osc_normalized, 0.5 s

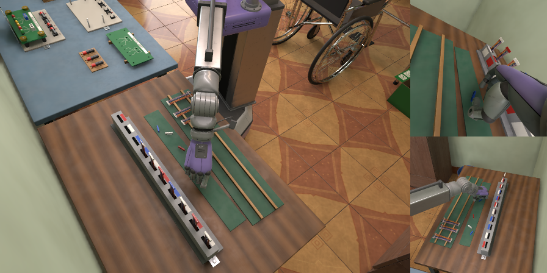R 437 746 823, 2 4 -100, 48 87 4, 11, tips 17 26 104, 17 69 105, 6 36 86, -9 32 78, -18 32 70. Base. Camera 651 1084 1593, -30 -50 -81, -90 43 7

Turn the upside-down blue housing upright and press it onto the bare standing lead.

[0.001, -0.001, -0.094, 0.000, 0.000, 0.000, 0.76, 0.000, 0.000, 0.000, 0.000, 0.000, 0.000, 0.000, 0.000, 0.000, 0.000, 0.000, 0.000, 0.000, 0.000, 0.000, 0.000, 0.000, 0.000]
